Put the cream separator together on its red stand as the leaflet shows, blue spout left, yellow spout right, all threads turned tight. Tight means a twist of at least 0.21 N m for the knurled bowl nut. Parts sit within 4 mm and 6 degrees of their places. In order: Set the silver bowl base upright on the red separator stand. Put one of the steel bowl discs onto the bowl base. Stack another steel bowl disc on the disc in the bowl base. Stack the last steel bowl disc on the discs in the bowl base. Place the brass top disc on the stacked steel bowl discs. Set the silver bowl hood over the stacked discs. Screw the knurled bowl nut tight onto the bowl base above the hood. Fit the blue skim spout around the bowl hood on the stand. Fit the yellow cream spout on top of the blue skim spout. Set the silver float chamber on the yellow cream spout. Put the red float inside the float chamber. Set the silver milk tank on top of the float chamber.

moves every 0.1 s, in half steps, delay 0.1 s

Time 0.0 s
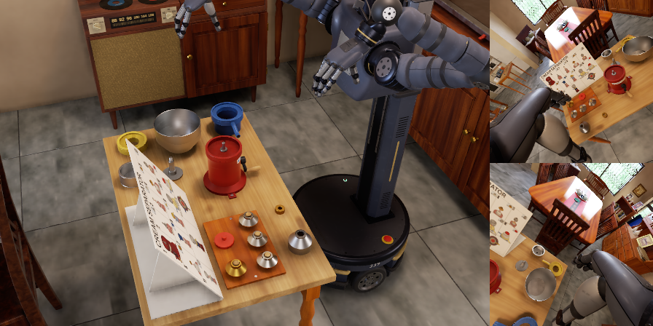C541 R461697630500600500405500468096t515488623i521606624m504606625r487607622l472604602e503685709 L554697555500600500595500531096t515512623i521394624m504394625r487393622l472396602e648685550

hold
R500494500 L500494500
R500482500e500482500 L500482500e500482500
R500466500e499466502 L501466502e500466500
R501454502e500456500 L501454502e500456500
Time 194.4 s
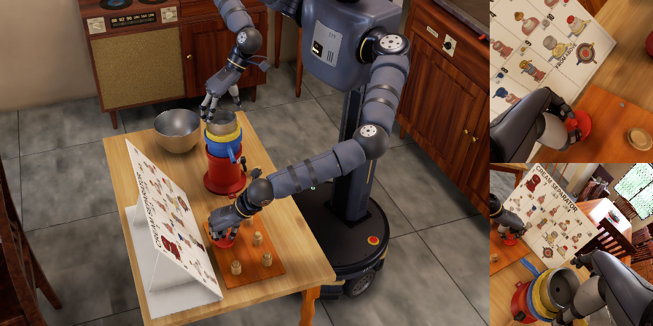C541 R478738580500600499418499443096t515489624i523603625m506604625r490538574l479538563e472665667 L479796512500600500600500491011t515471624i515435625m506456574r490460566l479461559e575724527

Rr499563528l491561530
Ri499500500r500538507l494552507
Rr501518498l499527495
Rr500508499l501510496
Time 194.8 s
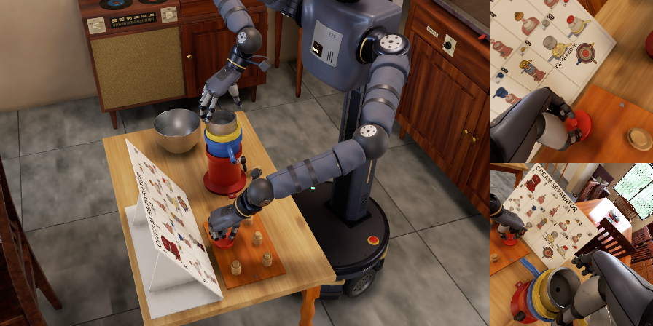C541 R478738580500600499418499443096t515488623i521606624m504606625r488599623l472592608e472665667 L479796512500600500600500491011t515471624i515435625m506456574r490460566l479461559e575724527

R499492502501500502500t500508501i500492501m500492500r500494499l501491504 Lt500494500i500505500
R499480504499498504500t500511501i500488501m500488500r500490499l500490504
R492476523495492506500t500515501i500487501m500488500r500490499 Lt500494500i501506500
R477486555492486509500t500513500i500488500m500488500r500489500l500490501 Lt500495500i501505500
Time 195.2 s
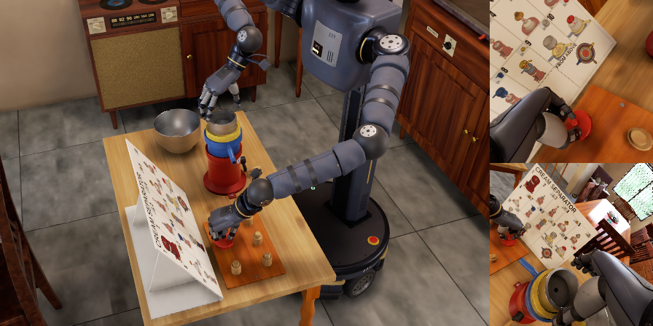C541 R478736581498600499418498443089t515495624i521598625m504599625r488597622l473593608e472664668 L478796512501600500600500491005t515468625i515439626m506456574r490460566l479461559e575724527

R463508583491482511500t500513500i500488500m500488500r500487500l500486501 Lt500496499i501505499m500500499r500500499
R457536597490480514500t500513500i500489500m500488500r500488500l500487500e466524613 L499498502t501492497i501508497m500500497r500500497l500500498
R457558599488478514500t500512500i500488500m500488500r500488500l500489500e467542619 L499492502t501491496i501510496
R462568593487478512500t500511500i500488500m500488500r500488500l500495500e471564624 L500478500t501489496i501511496m500500497r500500497l501500497
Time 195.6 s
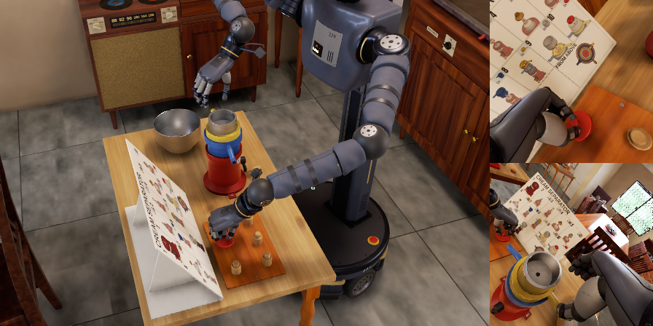C541 R471737596490599492427487433058t515511624i521583625m504584625r488583621l473578609e466666688 L478796512500600500600500491002t515466625i516441626m506456573r490460565l479461559e575724527

R463570591486478510500t500509500i500488500m500488500r500488500l500495500e480586632 L502454499t501489497m500500497r500500497
R463572591485478511500t500509500i500494500m500493500r500495500l500496500e493612647 L502426506m500500497l501499497
R463574591485478511500t500503500i500494500m500494500r500495500e516628654 L498402515m500500497r500500497
R461576591485478511500t500503500i500497500e543614648 L499390525
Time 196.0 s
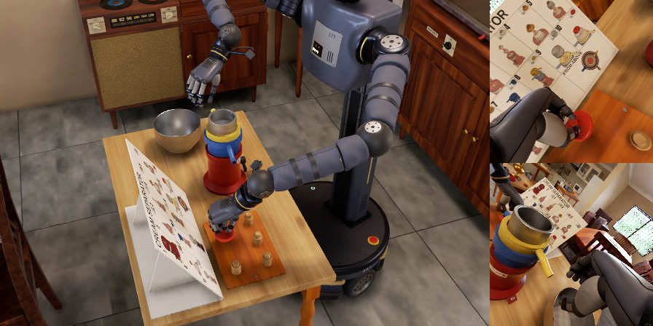C541 R462753616484596478441473424032t515523624i521569626m504570626r488570622l473571609e461685718 L479786513500600500600500491002t515465624i516442625m506456570r491460561l479461556e577718525

R461572585485480511500m500499500e560590626 L499386538m500500497r500500497l500500498
R465566576485482511500t501507499i500496499m500498499e561562596 L500388548e507468496
R474556558488486508500t500501500i500499500 L501396558e511452496
R483538539493490504500t500501500m500499500 L502404566m500500497r499499498l500499498e504438499
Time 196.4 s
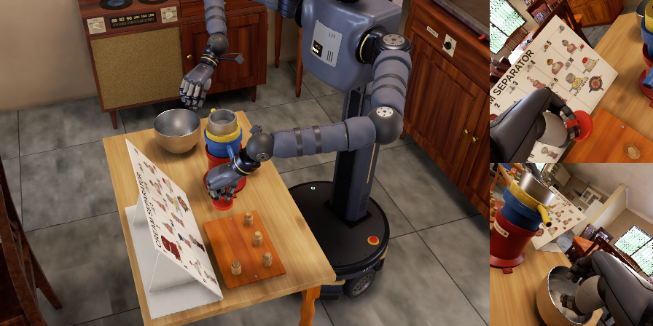C541 R454769634481591465456460420025t515527624i521566625m504567625r488567622l473569609e472705746 L478761521500600500600500490002t515465624i516441625m506456567r491460558l479460553e581708523

R490520522496494501500i500502500 L499410580e497446503
R496506507 L498420590e494452506
L498428597m500499498r500498499l500499499
L499436601
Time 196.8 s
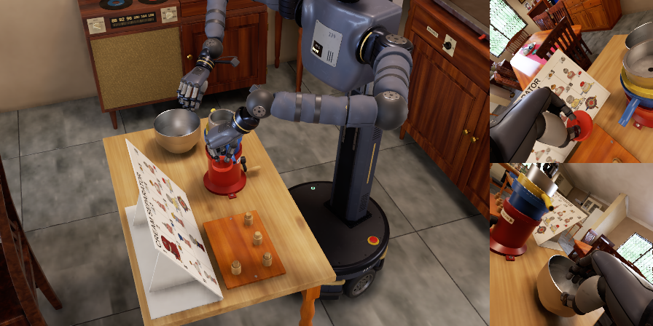C541 R451774640481590460461456419024t515528624i521566625m504566625r488567622l473569609e477708751 L478741538500600500600500491002t515465624i516441625m506456564r490459557l479459551e581695524

L499446607
L499458613
L499476613e461464522
L498494603
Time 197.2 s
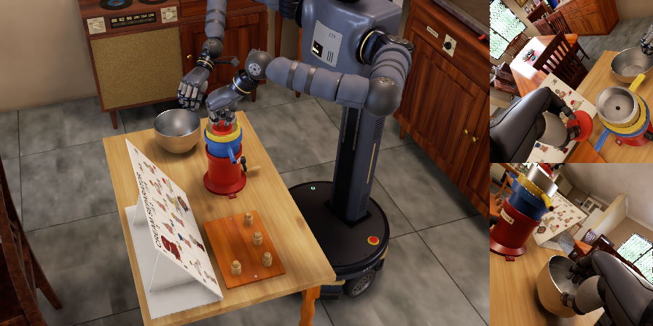C541 R451774640481590460461456419024t515527624i521566625m504566625r488567622l473569609e477708751 L478729562500600500600500491002t515465624i516441625m506455562r490458556l478458551e575687527

L499508578
L501518544
L501518516
L501510504
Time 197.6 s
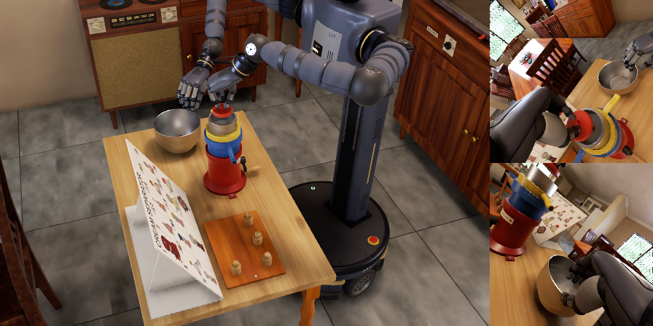C541 R451774640481590460461456419024t515527624i521566625m504566625r488567622l473569609e477708751 L478729579500600500600500491002t515465624i516441625m506455562r490458556l478458551e568684530

hold
hold
hold
L500504500502500499500
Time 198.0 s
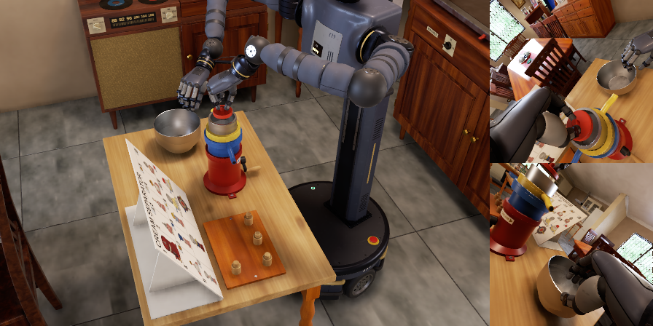C541 R451774640481590460461456419024t515527624i521566625m504566625r488567622l473569609e477708751 L478731580500600500600500491002t515465624i516441625m506455562r490458556l478458551e568684530

L499512498504500499500
L499522498
L502528499
L502530499
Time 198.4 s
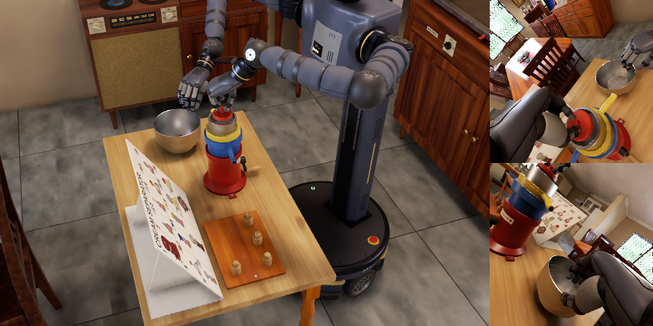C541 R451774640481590460461456419024t515527624i521566625m504566625r488567622l473569609e477708751 L478734580501600502600499491002t515465624i516441625m506455562r490458556l478458551e568686530

L500532500
L500532500
L500528500
L502520499
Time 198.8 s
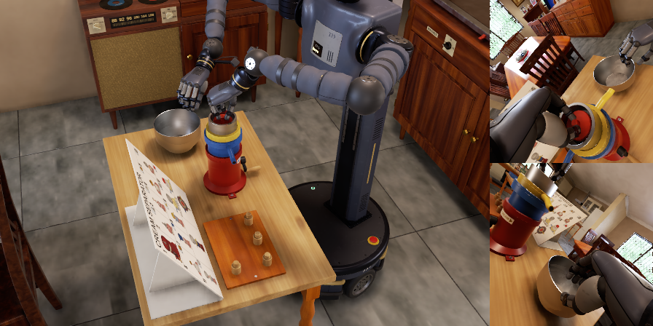C541 R451774640481590460461456419024t515527624i521566625m504566625r488567622l473569609e477708751 L478741580501600502600499491002t515465624i516441625m506455562r490458556l478458551e567690529

L502510499
hold
hold
hold
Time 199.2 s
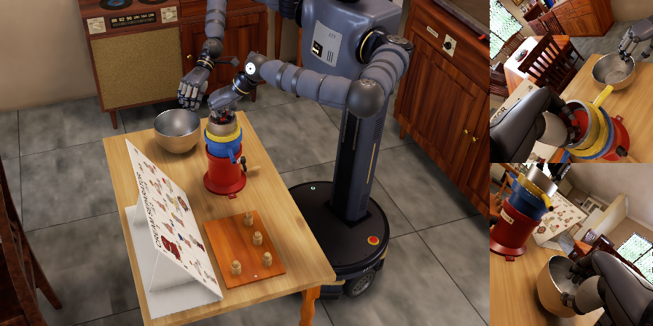C541 R451774640481590460461456419024t515527624i521566625m504566625r488567622l473569609e477708751 L478744580501600502600499491002t515465624i516441625m506455562r490458556l478458551e567691529

hold
R500508500 Lt501495499i501505499
R500518500 Lt500499500i500501500
R499530498 Lt500502500i500499500
R499538498 L500500500t500503500i500497500
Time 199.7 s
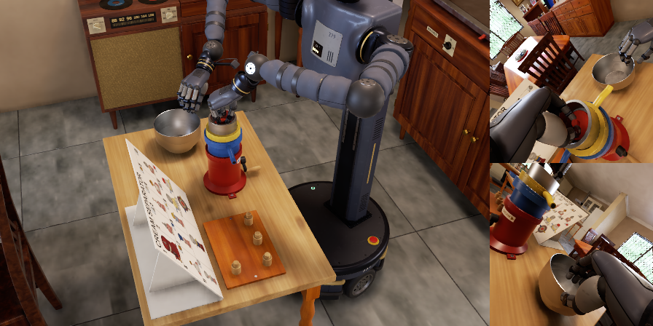C541 R451777640481590460461456419024t515527624i521566625m504566625r488567622l473569609e476709751 L478744580501600502600499491004t515466625i516441626m506455562r490458556l478458551e567691529

R500542500 L500488500e501488502
R500540500 L500474500t500502500e504482501
R500532500 L501468502i499499500m500501504r500500503l500501503e504484501
R501522502 L501470502i499499500r500501504e502486501
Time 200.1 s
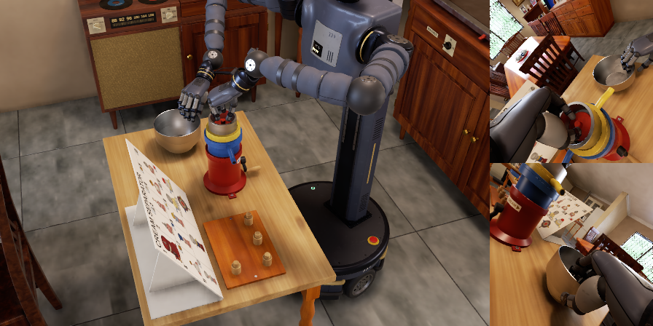C541 R451786640481590460461456419024t515527624i521566625m504566625r488567622l473569609e474713748 L478740580501600502600499491008t515469625i516438626m506455562r490458556l478458551e568689529

R502510499 L500482500m500501508r500503504l501502506e501490502
R500504500 Lm500500505r500502505l500501504
Lm500500503r500500504l500500503
Lm500500502r500500504l500500502
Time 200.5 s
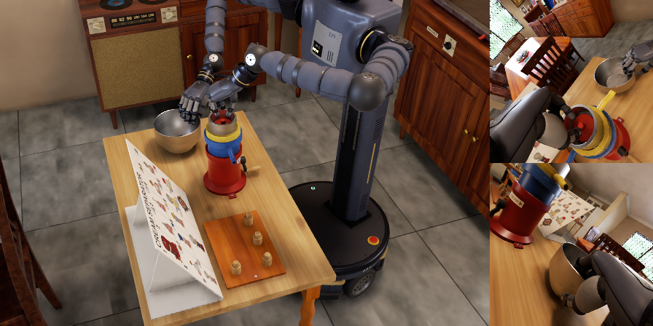C541 R451788640481590460461456419024t515527624i521566625m504566625r488567622l473569609e474715747 L478737580501600502600499491008t515469624i515437626m506456570r490460562l478460557e568687530

R500498500t500504500i500497500m500496500r500496500l500496500 L500498500m500500502
Rt500505500i500496500m500495500r500495500l500495500 L505490494m500500502r500500502l500500501
R500498500i500496500m500495500r500495500l500495500 L510480484m500500502l500500501
Rt500504500i500496500m500495500r500495500l500495500 L526476463m500500502r500500501
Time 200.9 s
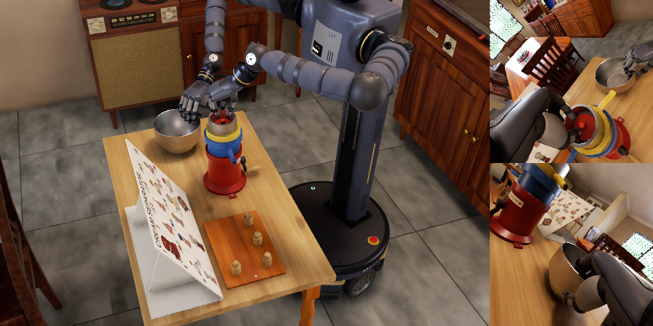C541 R451788640481590460461456419017t515531624i521563625m504563625r488563622l472565609e474715747 L478736579501600502600499491008t515469624i515437626m507456572r490460565l478460558e568687530

Rt500504500i500496500m500495500r500495500l500495500 L544478438
Rt500504500i501500500m500495500r500495500l500495500 L556482418m500500502
Rt500504500i500502500m500495500r500495500l500494500 L562486410498500501500l501501501e592510474
Rt500504500i500502500m500495500r500495500l500499500 L566490407e594512480
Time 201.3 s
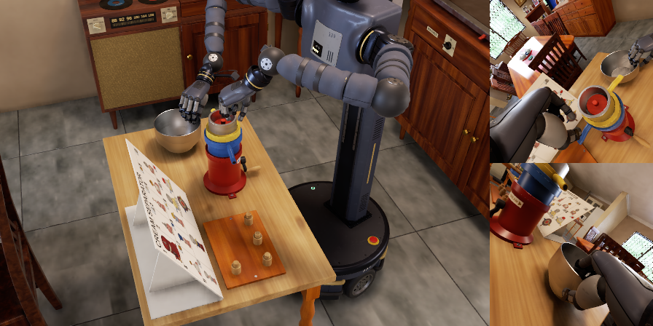C541 R451788640481590460461456419009t515535624i521561625m504557625r488558622l472560609e474715747 L487732567501600502600499491008t515469624i515437626m507456574r490460566l478460559e581688525

Rt500504500m500495500r500495500 L564494407e592514486
Rt500505500r500496500 L558498415
R500498500t500505500 L549498428
R500486500t500505498i500497499m500498499r499500500l500499500 L535498450
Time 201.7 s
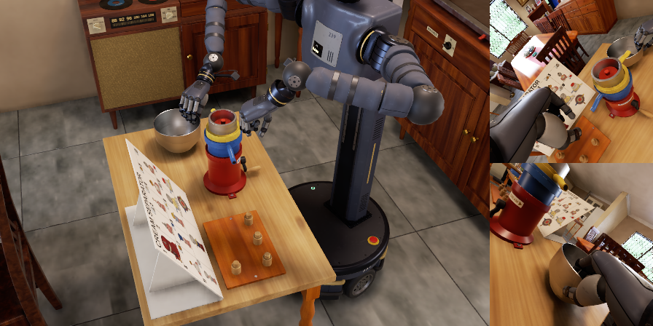C541 R451788640481590460461456419003t515539625i521563625m504552626r488552622l472559610e474715747 L502730545500600501600500491008t515469624i515437626m507457575r490460566l479461560e601691522

R500470500500502500500t501510496i500494499m500497498l500498499 L520500469498500499500
R503446495500506500500t501516493i500492498m500495497 L509500487
R503420489500510500500m500497498
R508400477502512499500t500517494i500493498m500497499r501499500e495460497
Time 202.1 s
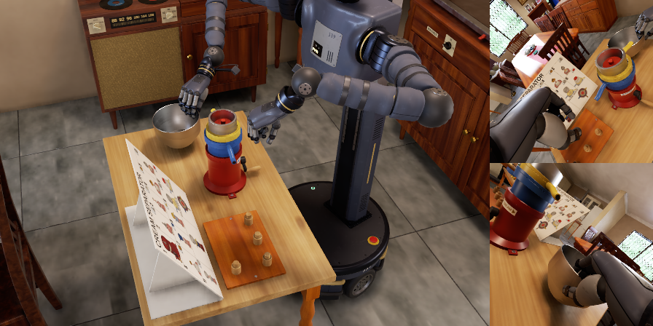C541 R451779639480590461458457420000t517541624i521560625m504551625r487552622l472558609e475712749 L506730539501600500600499491008t515469624i515437626m507457575r490460566l479461560e608693521

R514394462502514499500t499515494m500496498l501499500e484460482 Le498496501
R516396449502516499500e472462463
R513402441502516499500e462458443
R512404431502514499500
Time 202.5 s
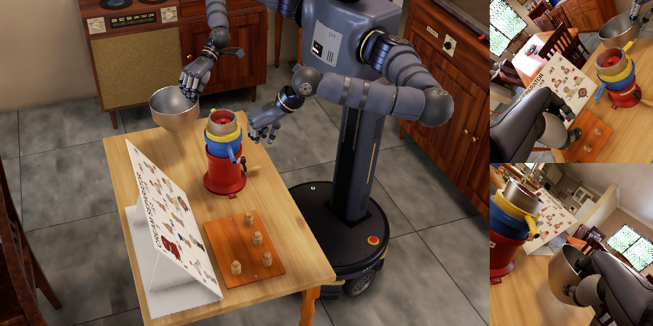C541 R454756630477591465449458425000t517541624i521560625m504551625r488552622l473559609e471703745 L506730539501600500600499491008t515469624i515437626m507457575r490460566l479461560e608693522

R515410426502514499500
R522416420502516499500
R527420417500516500500e469434386 L502500499
R537424415500516500500e481432378
